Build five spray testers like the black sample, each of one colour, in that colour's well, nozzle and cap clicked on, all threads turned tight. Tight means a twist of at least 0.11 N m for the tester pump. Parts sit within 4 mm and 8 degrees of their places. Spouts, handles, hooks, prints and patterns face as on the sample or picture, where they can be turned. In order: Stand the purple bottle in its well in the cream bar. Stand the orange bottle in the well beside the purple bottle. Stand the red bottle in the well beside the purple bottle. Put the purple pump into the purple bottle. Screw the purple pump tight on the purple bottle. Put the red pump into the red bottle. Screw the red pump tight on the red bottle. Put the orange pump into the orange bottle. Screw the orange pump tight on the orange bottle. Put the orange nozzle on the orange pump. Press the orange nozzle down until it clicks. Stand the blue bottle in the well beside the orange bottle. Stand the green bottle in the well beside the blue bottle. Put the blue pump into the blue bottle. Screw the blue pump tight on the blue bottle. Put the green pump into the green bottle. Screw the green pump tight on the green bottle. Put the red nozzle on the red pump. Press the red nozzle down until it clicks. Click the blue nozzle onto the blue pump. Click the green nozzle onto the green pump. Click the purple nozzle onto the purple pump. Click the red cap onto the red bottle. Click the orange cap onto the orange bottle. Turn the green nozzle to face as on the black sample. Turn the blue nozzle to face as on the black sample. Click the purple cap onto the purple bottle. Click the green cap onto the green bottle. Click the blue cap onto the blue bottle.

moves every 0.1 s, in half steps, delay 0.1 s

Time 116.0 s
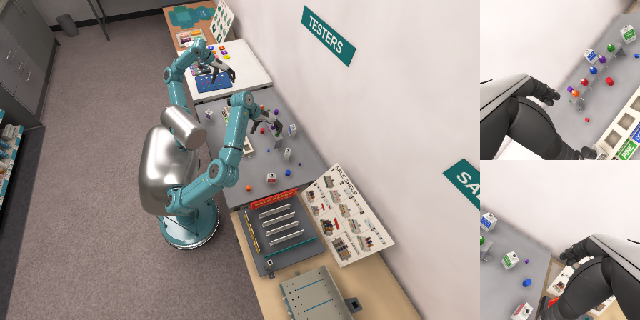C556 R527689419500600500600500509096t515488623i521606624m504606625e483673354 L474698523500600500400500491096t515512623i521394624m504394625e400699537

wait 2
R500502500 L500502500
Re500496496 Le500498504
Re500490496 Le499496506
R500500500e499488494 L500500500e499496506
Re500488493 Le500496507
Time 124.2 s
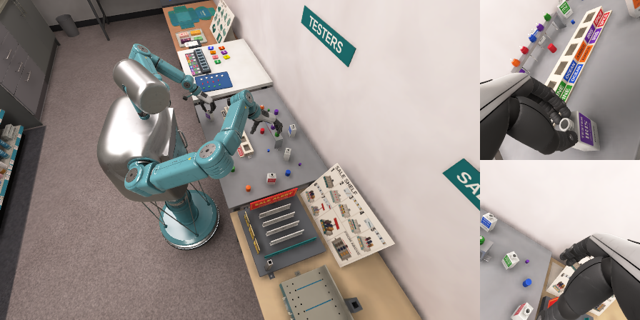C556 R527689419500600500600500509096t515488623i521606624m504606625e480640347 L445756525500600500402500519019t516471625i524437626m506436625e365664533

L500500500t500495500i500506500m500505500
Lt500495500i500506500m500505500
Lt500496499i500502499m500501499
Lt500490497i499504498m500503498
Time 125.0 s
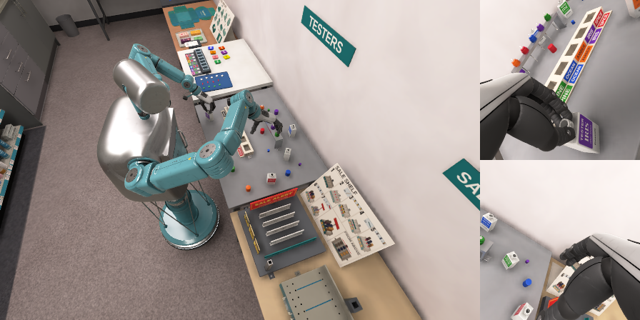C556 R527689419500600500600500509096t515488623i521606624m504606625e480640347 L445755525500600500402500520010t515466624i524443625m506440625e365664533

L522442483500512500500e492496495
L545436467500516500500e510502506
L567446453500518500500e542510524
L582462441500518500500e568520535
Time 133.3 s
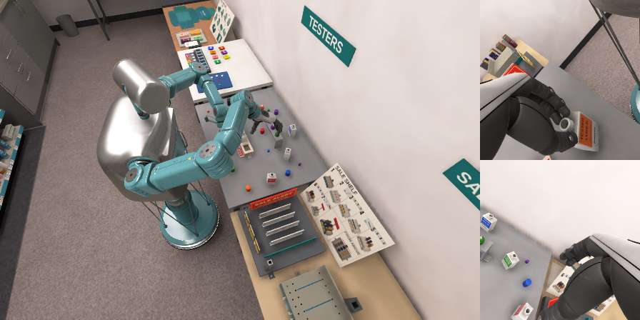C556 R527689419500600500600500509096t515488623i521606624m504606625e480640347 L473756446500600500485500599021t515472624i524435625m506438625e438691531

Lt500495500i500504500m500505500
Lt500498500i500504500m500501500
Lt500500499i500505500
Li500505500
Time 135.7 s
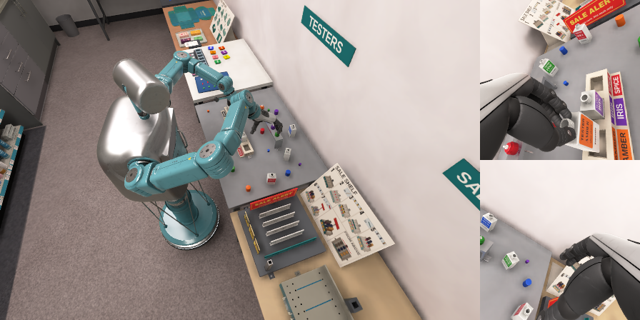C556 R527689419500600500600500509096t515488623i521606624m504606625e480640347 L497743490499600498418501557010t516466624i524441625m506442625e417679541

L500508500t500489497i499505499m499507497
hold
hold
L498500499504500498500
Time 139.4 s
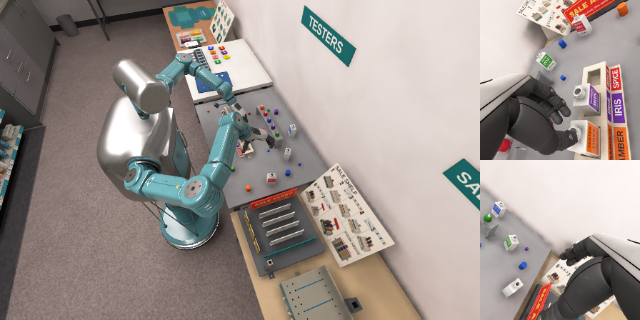C556 R515687392501600500596499528096t515488623i521606624m504606625e472641314 L498749488501600500417501555025t515474625i524434625m506433626e420681540

R458506401499480502500e432536401 L545484410
R457506400499480502500 L545492406500498500500t500502500
R457508400499480502500 L547498407
R459510399499480502500 L547500407500498500500
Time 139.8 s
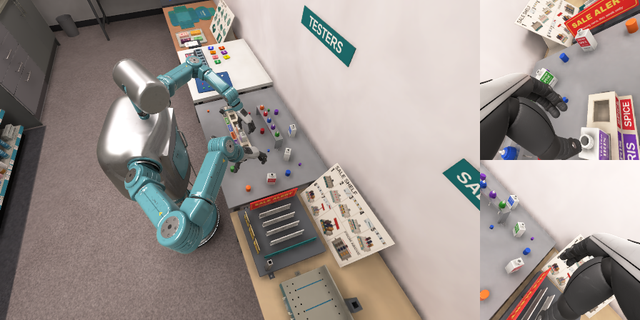C556 R506689370501600500590499543096t515488623i521606624m504606625e457649292 L507745470500600500416500554045t515483625i523423625m506423626e436684534

R459512399499480502500 L547500407
R457516400499478502500 L545500406
R457518400499478502500 L545500406e572508427
R458520401499478502500 L547500407500498500500
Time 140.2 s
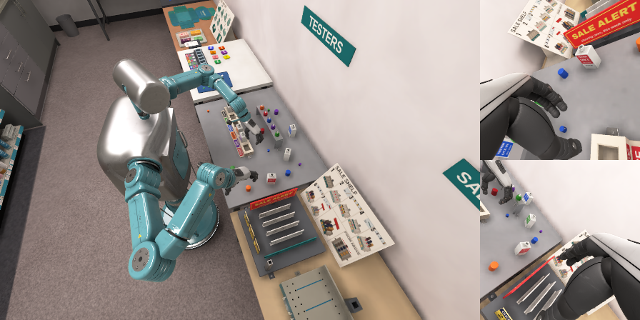C556 R497691349500600500582500557096t515488623i521606624m504606625e437662277 L517745450500600500416500554046t515483625i523423625m506423626e453688521

R460522402500480500500 L547500407
R460526402500480500500 L545502406
R459530403499478502500 L544502407501498498500
R461536405497478501500e434546503 L547500407
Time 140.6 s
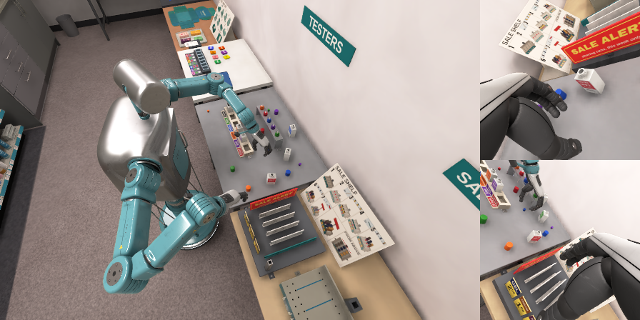C556 R488696328501600501573499568096t515488623i521606624m504606625e417674272 L527745429499600500415499553046t515483625i523423625m506423626e466690503

R461542407497478501500 L547500409
R462550410499478502500 L542502418
R464558414499480502500 L536504428e518496415
R468568423498480499500 L526508448500498500500
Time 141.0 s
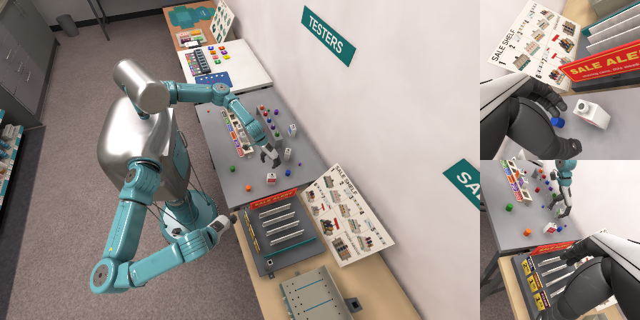C556 R480705308500600501561500579096t515488623i521606624m504606625e403683273 L536745410499600501415499552046t515483625i523423625m506423626e473690482

R472578435498478499500e470522510 L517510466
R479580454497480501500e484516507 L508508484
R489576472497484501500e493508503
R495560485497488501500e497502501 L502502501
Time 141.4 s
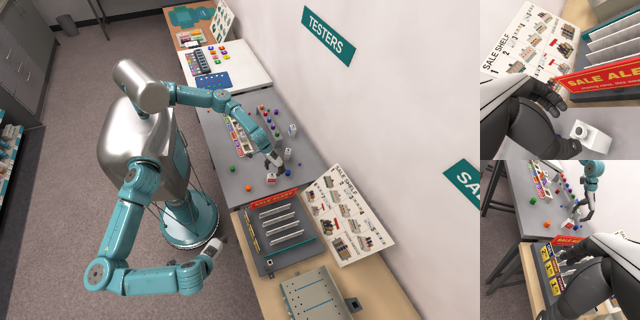C556 R474719295500600501550499587096t515488623i521606624m504606625e396688275 L540747402499600501414499551046t515483625i523423625m506423626e475690471

R498542492500492500500e502506501
R499522497500496500500e500500500
hold
hold
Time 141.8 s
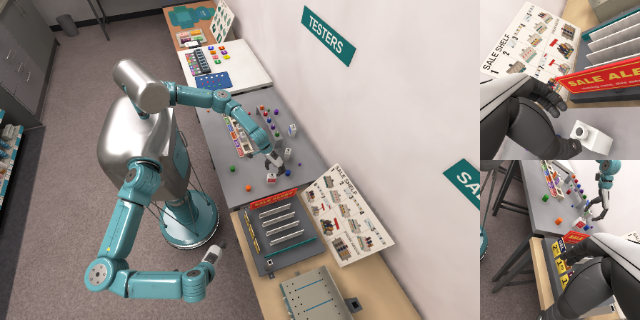C556 R473731292500600500543500590096t515488623i521606624m504606625e396688275 L540747402499600501414499551046t515483625i523423625m506423626e475690471

hold
L497510501498502499500t500496500i500503500m500504500
L494522501t500494500i500505500m500506500
L496530502t500494500
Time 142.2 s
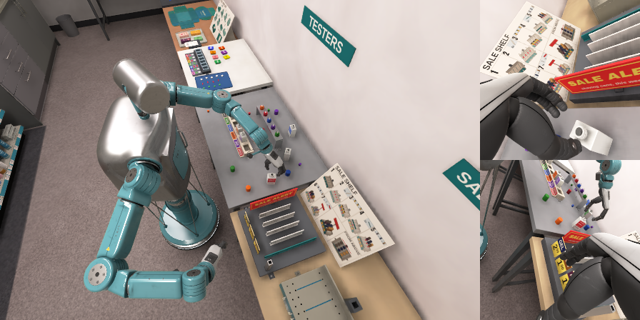C556 R473731292500600500543500590096t515488623i521606624m504606625e396688275 L540748402500600500414500552045t515483625i523423625m506423626e475691471

L498530499t500495500i500505500m500506500
L498528499t500496500i500505500m500506500
L500524500t500496500i500505500m500506500
L500514500t500495500i500505500m500506500
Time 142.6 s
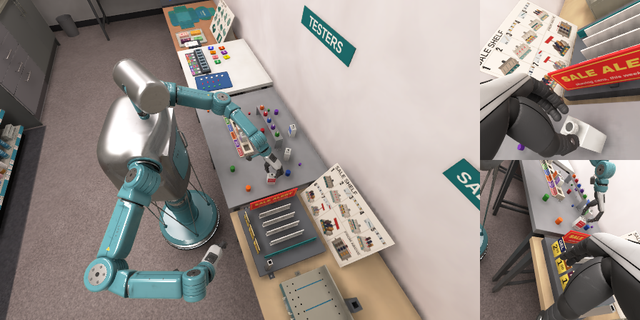C556 R473731292500600500543500590096t515488623i521606624m504606625e396688275 L540754402500600500415500552031t515476625i523430625m506431626e474694471

L500508500t500495500i500505500m500506500
Lt500495500i500505500m500506500
Lt500495500i500505500m500506500
Lt500495500i500505500m500506500
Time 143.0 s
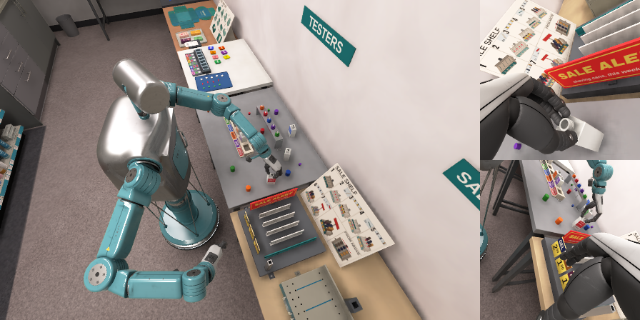C556 R473731292500600500543500590096t515488623i521606624m504606625e396688275 L540756402500600500415500552019t515471625i523436625m506438626e473695470

Lt500499500i500505500m500506499
Li500505500m500501499
Li500505500
Lt500496499i500501500m500502499
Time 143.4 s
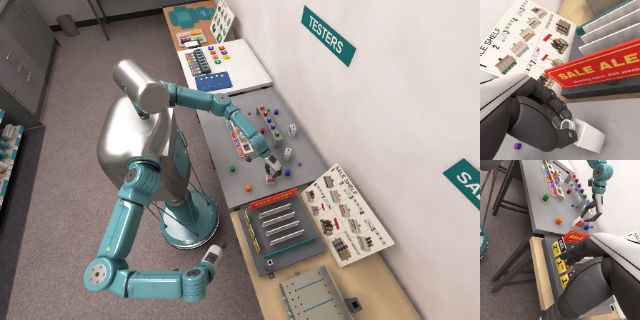C556 R473731292500600500543500590096t515488623i521606624m504606625e396688275 L540756402500600500415500552013t516470625i524441626m506442626e473695470

Lt500490497i500502498m500506498
L500498500500502500500t501487496i499503498m500507497
L500480500500510500500t501486496i499505498m500507497
L497456505500520500500i499506498m499508497
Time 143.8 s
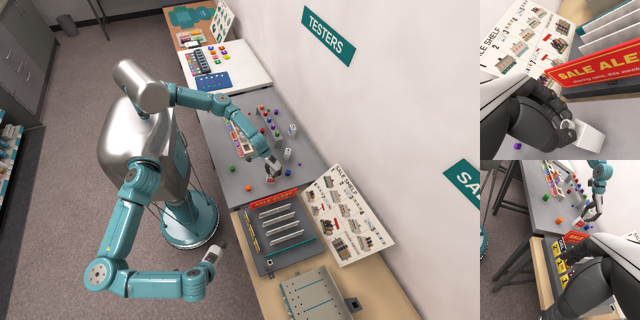C556 R473731292500600500543500590096t515488623i521606624m504606625e396688275 L540756402500600500415500553011t516468624i524442625m506443626e473695470

L487440525500530500500
L474434545500538500500t501487496
L461444570500546500500t501485495i498507497m500508496e489472592
L449458586500550500500t501483495m500509496
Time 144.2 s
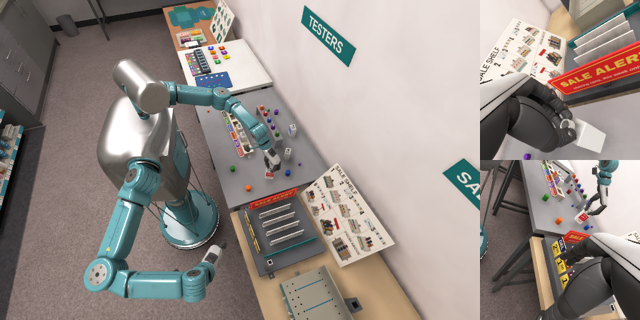C556 R473731292500600500543500590096t515488623i521606624m504606625e396688275 L537745407500600500427500569010t516468624i524442625m506443626e474691479

L442472596502550501500t501482494i498508497
L441482598501552503500
L443488599501552503500
L442494600499552502500
